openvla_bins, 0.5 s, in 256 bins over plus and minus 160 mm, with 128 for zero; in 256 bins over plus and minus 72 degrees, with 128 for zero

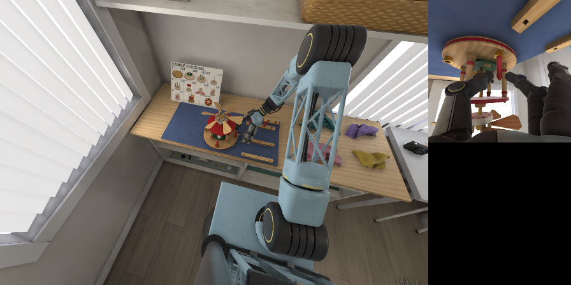R 170 -83 967, -67 57 47, 31 80 -52, 24, tips 0 -25 176, 30 104 172, 0 22 178, -30 104 172. Base. Camera 898, 0 -51 -86

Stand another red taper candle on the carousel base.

184 97 135 128 102 85 45 128 129 128 128 138 120 128 128 128 128 137 120 128 128 128
